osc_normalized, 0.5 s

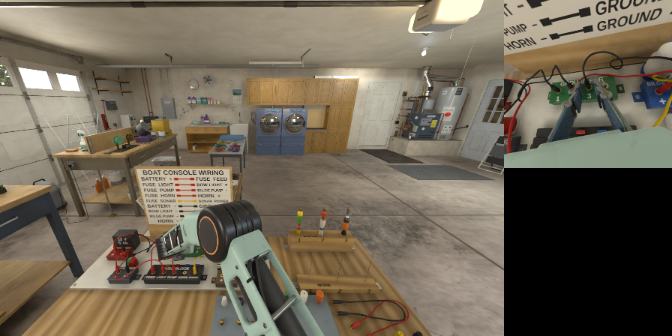R 661 430 70, 73 10 -67, 15 -99 1, 26. Base. Camera 13 136 682, 94 1 -34, 1 -100 0

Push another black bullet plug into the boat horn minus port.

[-0.118, -0.109, 0.418, -0.010, 0.148, -0.165, 0.59, 0.000, 0.000, 0.000]
